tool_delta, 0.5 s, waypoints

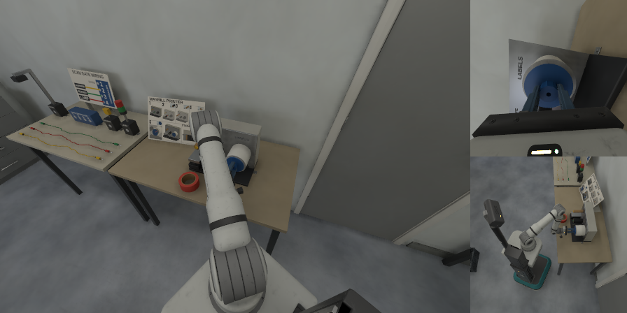R -7 707 651, 34 0 94, 24 97 -9, 34. Base. Head -46 44. Camera 842, 0 70 72, 100 0 0

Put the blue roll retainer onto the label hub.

R500500499499500546496 B500500500 E501500
